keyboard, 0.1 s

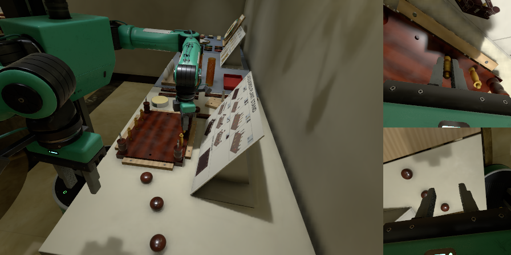R -199 325 246, 0 100 0, -98 0 21, 43. L -5 448 634, 0 100 0, 27 0 -96, 14. Base. Camera 514, 3 58 81, 100 -5 0

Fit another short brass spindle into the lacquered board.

L> f2 x14
